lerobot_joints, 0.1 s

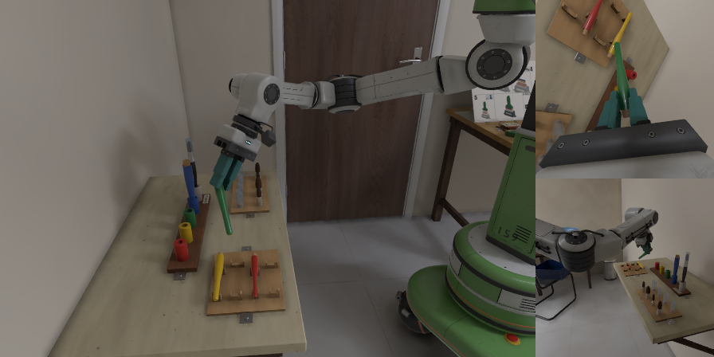R joints 64 71 -71 83 -112 69 -99, 952 -176 169, 57 13 -81, 75 32 58, 19. Torso joints 389. Camera 1158 489 526, -39 -80 -46, -89 46 -4
{"j1.pos": 64.1, "j2.pos": 70.7, "j3.pos": -71.1, "j4.pos": 82.6, "j5.pos": -111.8, "j6.pos": 69.1, "j7.pos": -99.0, "grip.pos": 20, "t1.pos": 388.7}

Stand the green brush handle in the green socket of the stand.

{"j1.pos": 63.4, "j2.pos": 76.4, "j3.pos": -74.6, "j4.pos": 85.2, "j5.pos": -119.4, "j6.pos": 68.8, "j7.pos": -101.2, "grip.pos": 0, "t1.pos": 388.6}
